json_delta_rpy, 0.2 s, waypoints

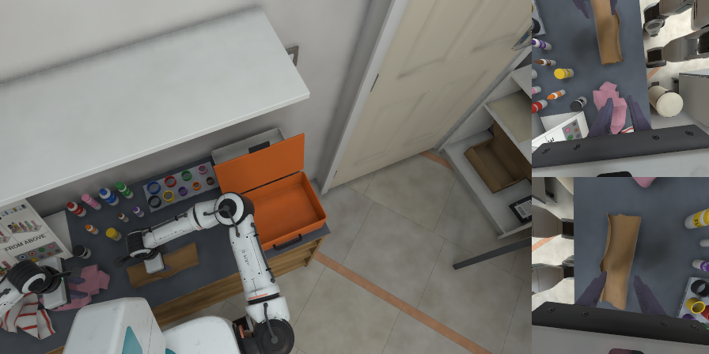R 411 11 63, 3 -1 -100, 100 -2 3, 63. L 389 250 169, 0 -1 -100, -100 0 0, 34. Base. Camera 63 -234 1281, 38 -15 -91, -38 -93 -1

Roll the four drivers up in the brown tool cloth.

{"right": {"position": {"x": 3.8, "y": 3.7, "z": -12.0}, "rotation": {"roll": 0.6, "pitch": 1.3, "yaw": 0.0}}, "left": {"position": {"x": 10.2, "y": 16.7, "z": 10.6}, "rotation": {"roll": 0.4, "pitch": -0.2, "yaw": 0.3}}, "base": {"forward": -0.1, "left": 0.0, "turn_left": 0.0}}
